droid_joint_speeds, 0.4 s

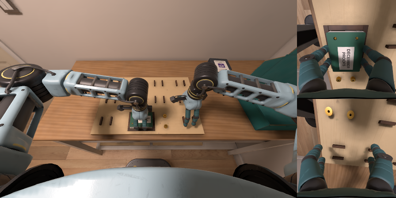R joints 73 57 -80 130 -99 93 -117, 362 -174 85, 0 0 -100, 99 14 0, 112, tips 19 -65 131, 19 65 131, -19 66 131, -19 -66 131. L joints 84 27 -98 120 -100 83 93, 336 34 48, 1 0 -100, 100 -1 1, 72, tips 19 43 131, 19 -46 131, -19 -45 131, -19 44 131. Torso joints 691. Base. Head 0 56. Camera 125 -1 539, 56 0 -83, 0 -100 0

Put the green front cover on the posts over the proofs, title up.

[-0.01, 0.00, -0.01, 0.00, -0.02, -0.01, 0.00, 0.00, 0.000, 0.000, 0.000, 0.000, 0.000, 0.000, 0.000, 0.000, 0.000, 0.000, 0.000, 0.000, -0.03, 0.00, 0.00, -0.01, -0.03, 0.00, 0.00, 0.48, 0.000, 0.000, 0.000, 0.000, 0.000, 0.000, 0.000, 0.000, 0.000, 0.000, 0.000, 0.000, 0.006, 0.000, 0.000, 0.000, 0.00, 0.00]
